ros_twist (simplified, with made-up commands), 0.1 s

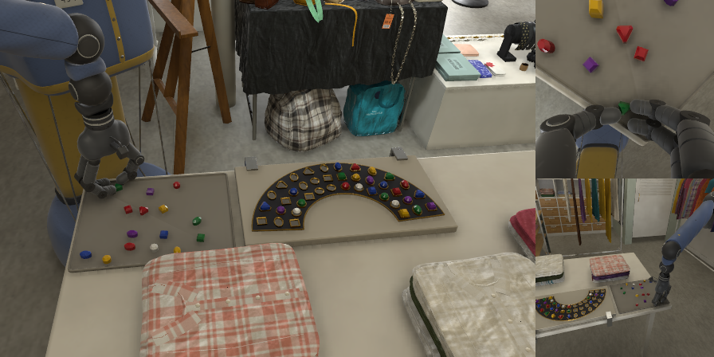R 543 -209 -9, 0 0 -100, -4 -100 0, 11, tips 0 -17 159, 15 17 160, -15 15 160. Base. Camera 1339 -530 725, -52 54 -66, 70 71 3

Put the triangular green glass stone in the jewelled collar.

twist: {linear: {x: 0.000, y: 0.000, z: 0.000}, angular: {x: 0.00, y: 0.00, z: 0.00}}
gripper: {position: 0.010}
thumb: {thumb_x: 0.000, thumb_y: -0.027, thumb_z: 0.001}
index: {index_x: 0.000, index_y: 0.023, index_z: -0.002}
middle: {middle_x: 0.000, middle_y: -0.012, middle_z: 0.000}
cmd_vel: {linear: {x: 0.000, y: 0.000}, angular: {z: 0.00}}
